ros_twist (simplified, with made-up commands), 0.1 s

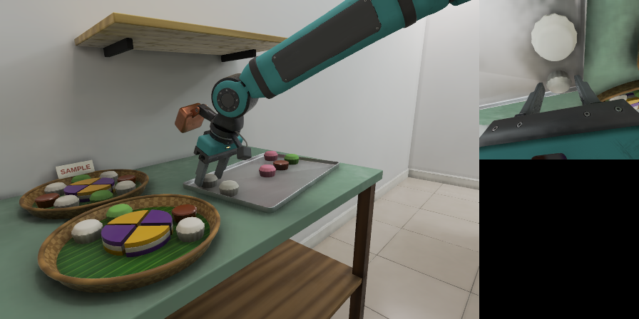R 713 317 27, 44 11 -89, -24 97 0, 59. Camera 144 638 241, 78 -57 -25, -60 -80 -4

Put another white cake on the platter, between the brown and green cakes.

twist: {linear: {x: 0.000, y: 0.000, z: 0.000}, angular: {x: 0.00, y: 0.00, z: 0.00}}
gripper: {position: 0.059}
